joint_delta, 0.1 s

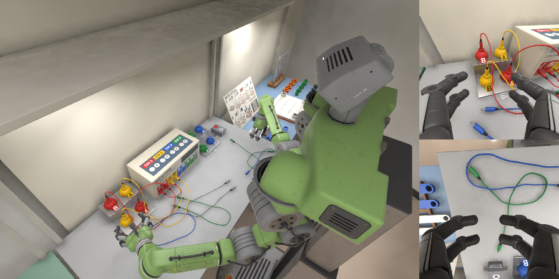R joints 42 -27 79 59 58 -145 -73, 362 -450 100, 0 0 -100, 2 100 0, 33, tips 19 -25 131, 18 24 130, -18 24 130, -18 -24 130. L joints 46 -34 67 63 82 -81 43, 528 377 122, 86 -25 -45, -27 -96 1, 76, tips 18 46 146, 18 -46 147, -18 -46 147, -18 47 146. Torso joints 713. Base. Camera 59 535 977, 41 -61 -68, -82 -58 3

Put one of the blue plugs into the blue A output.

R500506482513502497502499i500500500m500500500r500500500 L509500542487457445557500t500500500i500499500r500500500 T503 B500500500
